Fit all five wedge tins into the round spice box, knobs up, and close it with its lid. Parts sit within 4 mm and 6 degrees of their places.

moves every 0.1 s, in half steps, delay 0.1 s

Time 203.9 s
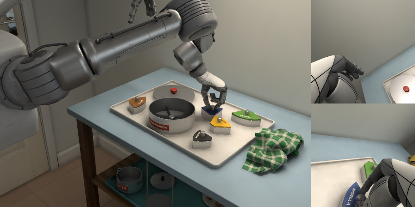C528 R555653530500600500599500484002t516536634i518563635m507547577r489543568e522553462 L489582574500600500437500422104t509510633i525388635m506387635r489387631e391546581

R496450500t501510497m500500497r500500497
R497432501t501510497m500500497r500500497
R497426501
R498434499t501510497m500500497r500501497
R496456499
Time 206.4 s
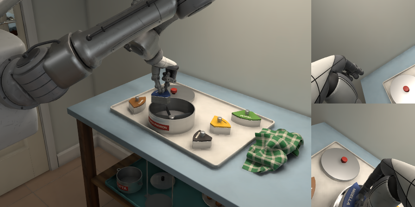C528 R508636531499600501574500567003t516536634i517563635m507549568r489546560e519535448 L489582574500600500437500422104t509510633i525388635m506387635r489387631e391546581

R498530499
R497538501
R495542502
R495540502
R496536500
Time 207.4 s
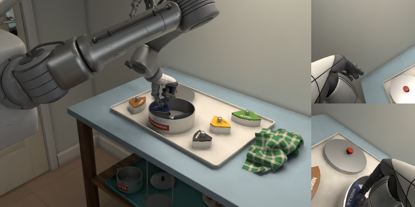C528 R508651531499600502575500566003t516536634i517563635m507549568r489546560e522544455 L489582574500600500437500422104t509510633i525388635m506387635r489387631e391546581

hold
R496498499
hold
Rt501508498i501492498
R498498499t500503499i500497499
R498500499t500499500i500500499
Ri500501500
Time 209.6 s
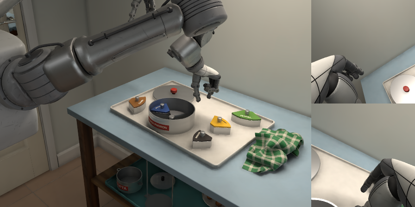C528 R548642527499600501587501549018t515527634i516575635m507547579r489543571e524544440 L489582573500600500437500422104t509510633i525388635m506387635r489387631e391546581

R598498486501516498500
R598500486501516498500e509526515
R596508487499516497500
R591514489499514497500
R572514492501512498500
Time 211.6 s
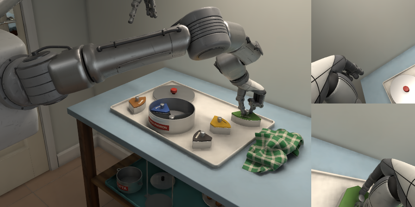C528 R586653522500600500595500531005t516534634i517564636m507547581r489543571e529559445 L489582573500600500437500422104t509510633i525388635m506387635r489387631e391546581

Rt500504499i500495498m500500499
Rt501509498i501491497m500500496r500500497
Rt501512497i502490497
R498494499t501511497m500500497r500500497
R498486499t501512497i502489497m500500497r500500497
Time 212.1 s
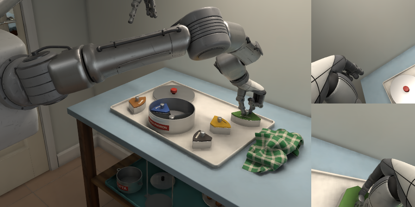C528 R586653522500600500595500531004t516535634i517562635m507548577r489544568e529559445 L489582574500600500437500422104t509510633i525388635m506387635r489387631e391546581

R496472500t501511497m500500497r500500497
R489450500500502500500t501511497i501488496m500500497r500500497
R479430498500504500500t501511497m500500497r500501497
R452426496500510500500
R425434493500516500500t501511497i502489496m500500497r500501497e480442496
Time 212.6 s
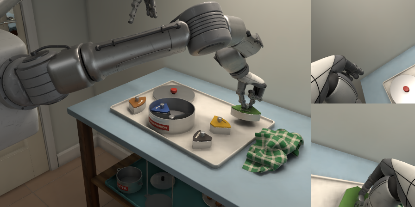C528 R584645522500600500596500529003t516535634i517562636m507548573r489544564e528554442 L489582574500600500437500422104t509510633i525388635m506387635r489387631e391546581

R403456493500522500500
R395476492498524499500t501511497m500500497r500501498e485466509
R392492491497526501500t501511497m500501497r500502499e494486510
R392496491497526501500t501511497
R392498491497524501500t501511497
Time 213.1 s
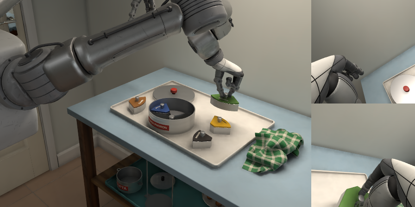C528 R562635520501600501599499511004t516535634i517561636m507548569r489546560e524542440 L489582574500600500437500422104t509510633i525388635m506387635r489387631e391546581

R389498492497524501500t501511497
R389498492499526502500t501511497
R389498492499526502500t501511497
R391498493497524501500t501511497e479484556
R391500493497524501500t501511497e477486562
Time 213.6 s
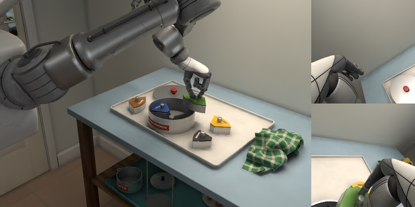C528 R535635518501600501599500489004t516535634i517561636m507549568r489547560e520537447 L489582574500600500437500422104t509510633i525388635m506387635r489387631e391546581

R391500493497524501500t501511497e476490564
R395500492499524502500t501511497e478496560
R417500492499520502500t501511497
R442498494499514502500t501511497
R469498496t501511497
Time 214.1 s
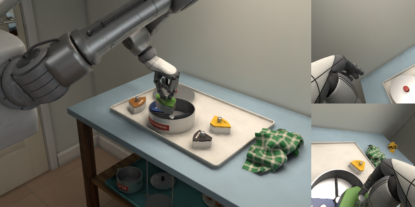C528 R510635516501600501595500470004t516535634i517561636m507549568r489547560e514534461 L489582574500600500437500422104t509510633i525388635m506387635r489387631e391546581

Rt501511497
Rt501511497
Rt501511497
R497500501t501511497
R496504500499500497500t501511497
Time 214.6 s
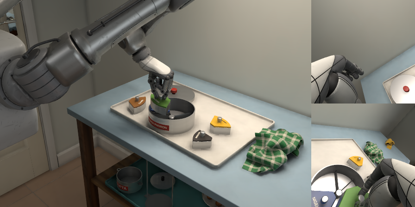C528 R506635516500600500594500467004t516535634i517561636m507549568r489547560e514534463 L489582574500600500437500422104t509510633i525388635m506387635r489387631e391546581

R494510498500500496500t501511497
R494520498500500496500t501511497
R496532499t501511497
R496542499t501511497
R494544498t501511497
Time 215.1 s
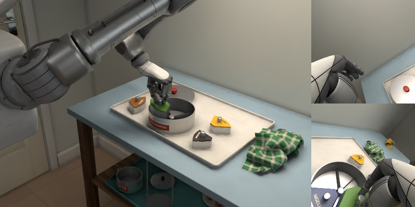C528 R506641516502600500594498467004t516535634i517561636m507549568r489547560e513536466 L489582574500600500437500422104t509510633i525388635m506387635r489387631e391546581

R494542498t501511497
R496534499t501511497
R497528497t501511497
R499520497t501511497
R498512499t501511497
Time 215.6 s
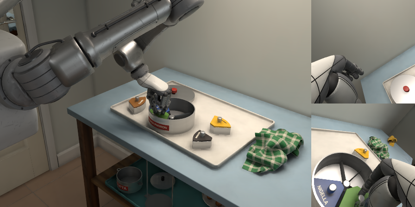C528 R505651515502600500594498467004t516535634i517561636m507549568r489547560e514543471 L489582574500600500437500422104t509510633i525388635m506387635r489387631e391546581

R498506499t501511497
Rt501511497
Rt501511496
Rt501512496
Rt501512497
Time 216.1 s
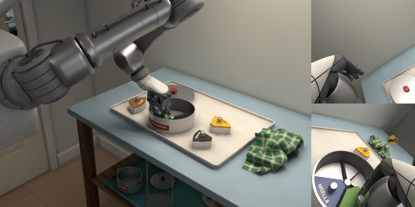C528 R506652515502600500594498467004t516535634i517561636m507549568r489547560e515545472 L489582574500600500437500422104t509510633i525388635m506387635r489387631e391546581

Rt501509498i501492497
R497500501t500503499i500497499
Rt500500499i500501500
Rt500499500
R496496499t500499500e496496505
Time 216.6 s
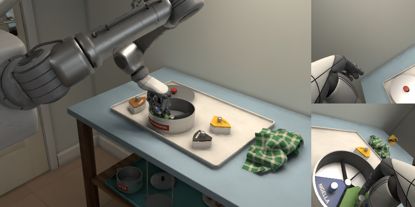C528 R506652515502600500594498467006t516534634i517563636m507549568r489547560e515545472 L489582574500600500437500422104t509510633i525388635m506387635r489387631e391546581

R496484499t500499500i500501500
R498470499t500497500i500503500
R505456498t499494500i499509499m500499503r500499503
R515450495500498500500t499493500i499510499m500499505r500499505
R540460492500496500500i499508500m500499508r500499506
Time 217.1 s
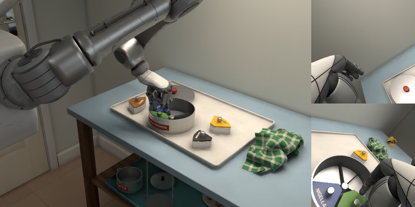C528 R506646515502600500594498467014t515529634i517569635m507548569r489546562e514541470 L489582574500600500437500422104t509510633i525388635m506387635r489387631e391546581

R567476490500492500500t500499500m500500505r500499506
R584490489500490500500t500501500i500501500m499501504r500499505
R590496487500490500500m499500502r500498504
R592498485500490500500m500500502e519508447
R591498487500490500500m500500502e518508451
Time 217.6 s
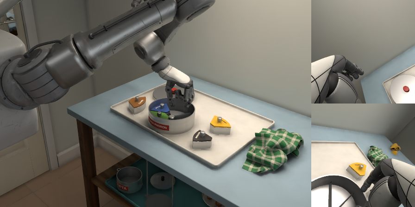C528 R525642513501600500597499474018t515527634i517575635m507548577r489544571e519539456 L489582574500600500437500422104t509510633i525388635m506387635r489387631e391546581

R591498487500490500500m500500502e516512455
R591500487502490501500m500500502e516516459
R591508487502488501500
R587514488500488500500m500500501
R567514490501492498500
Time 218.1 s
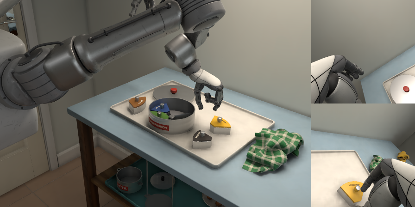C528 R550643510500600500599500484018t515527634i517575635m507548579r489543571e523541443 L489582573500600500437500422104t509510633i525388635m506387635r489387631e391546581

R543510494501496498500
R520504497m500500501
hold
hold
hold
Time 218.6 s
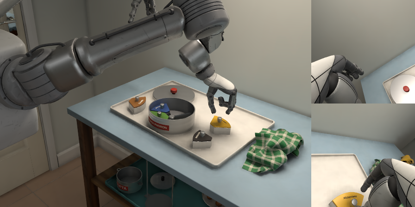C528 R558645508500600500599500487018t515527634i517575635m507547580r489543571e525545440 L489582574500600500437500422104t509510633i525388635m506387635r489387631e391546581

hold
R497512501t500501500
R496528500t501504500i500496500
R496534500
R496530499t501503500i500496500
R498518499t501503500i500496500
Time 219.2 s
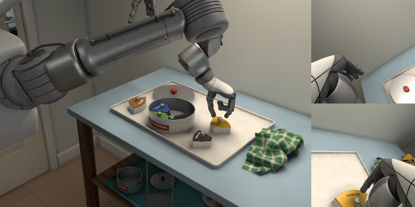C528 R558650509500600500599500487013t515530634i517572635m507547580r489543571e525547442 L489582574500600500437500422104t509510633i525388635m506387635r489387631e391546581

R498508499i500496500
R496502499t500503500i500496500
Rt500503500i500496500
Ri500496500
Rt500503500i500496500
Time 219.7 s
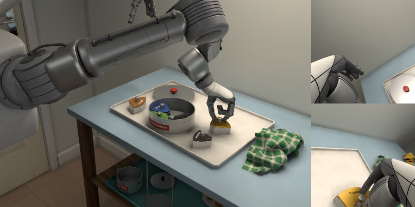C528 R558653508500600500599500487006t516534634i517566635m507547580r489543571e526549443 L489582573500600500437500422104t509510633i525388635m506387635r489387631e391546581

Rt500503500i500495500
Rt500501499i500498499
Rt500505499i501494498m500500498r500500499
Rt501510497i502491496m500500496r500500497
R497496501t501511497i502491497r500500497
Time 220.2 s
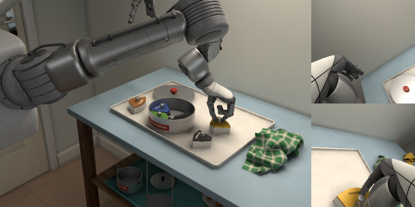C528 R558653508500600500599500487004t516535634i517563635m507547580r489543571e526549443 L489582574500600500437500422104t509510633i525388635m506387635r489387631e391546581

Rt501511497i502490497m500500497r500500497
Rt501511497i501490497m500500497r500500497
Rt501510497m500500497r500500497
Rt501510497m500500497r500500497
R498494499
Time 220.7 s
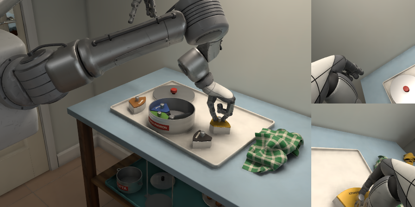C528 R558653509500600500599500487003t516536634i517563635m507548574r489543566e526549443 L489582574500600500437500422104t509510633i525388635m506387635r489387631e391546581

R498484499t501510497m500500497r500501497
R496472499
R494450500500502500500t501510497m500500497r500501498
R489432500500508500500e488470493
R478428500500524500500t501510497m500501497r500502499e484466508
